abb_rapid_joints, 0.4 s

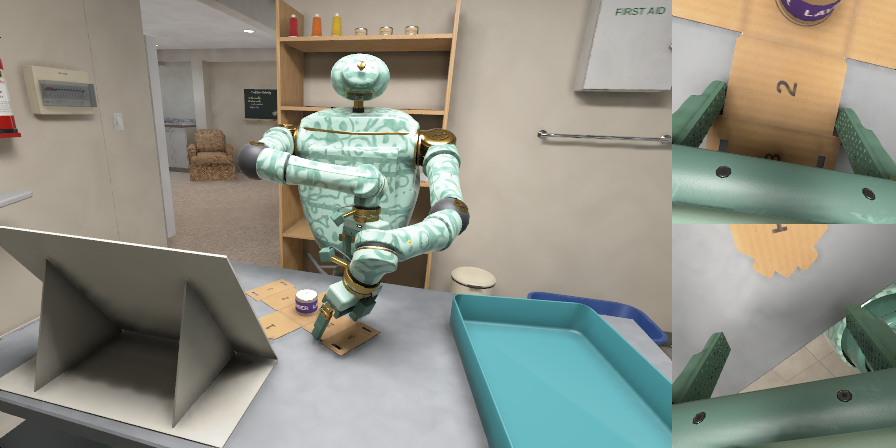R joints 96 -4 -97 93 -126 100 -84, 379 97 72, 1 0 -100, -47 -88 0, 102. L joints 72 13 -56 52 116 -112 -53, 578 86 19, -22 -38 -90, -86 50 0, 97. Torso joints 283. Base. Camera 1225 258 441, -92 -26 -29, -28 96 3
T_ROB_R: MoveAbsJ [95.8,-4.3,-97.5,93.3,-125.6,100.3,-84.4], vmax, fine, tool0;
T_ROB_R: g_MoveTo 102.0;
T_ROB_L: MoveAbsJ [72.0,13.2,-56.4,52.2,115.5,-112.3,-52.5], vmax, fine, tool0;
T_ROB_L: g_MoveTo 97.1;
Set_torso [283.0];
Set_base [0.0,0.0,0.0];

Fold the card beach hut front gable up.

T_ROB_R: MoveAbsJ [92.8,-5.5,-99.5,86.1,-126.1,97.1,-87.2], vmax, fine, tool0;
T_ROB_L: MoveAbsJ [70.7,19.9,-57.4,57.7,119.2,-113.7,-52.9], vmax, fine, tool0;
T_ROB_L: g_MoveTo 94.9;
Set_torso [283.8];
Set_base [0.1,-0.1,0.0];
